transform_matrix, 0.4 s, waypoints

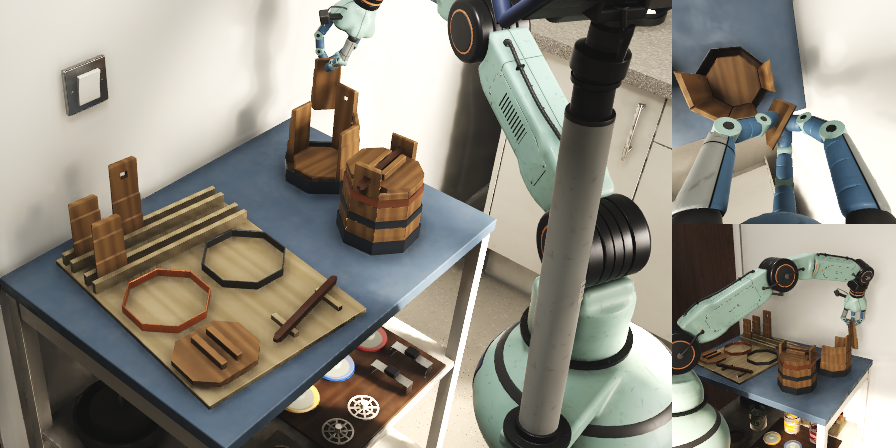R 679 -265 221, 35 19 -92, 75 -64 16, 4, tips 0 -15 146, 6 5 143, -6 4 143. Base. Camera -325 1044 1079, 47 -64 -61, -77 -63 7
matrix: 0.558 0.752 0.352 0.679 0.745 -0.640 0.189 -0.265 0.367 0.157 -0.917 0.221; gripper: 0.004; thumb: 0.000 -0.015 0.146; index: 0.006 0.005 0.143; middle: -0.006 0.004 0.143
base: 0.000 0.000 0.000

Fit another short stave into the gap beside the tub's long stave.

matrix: 0.660 0.691 0.294 0.679 0.634 -0.722 0.276 -0.265 0.403 0.004 -0.915 0.163; gripper: 0.000; thumb: 0.000 0.005 0.134; index: 0.000 -0.009 0.137; middle: 0.001 -0.010 0.136
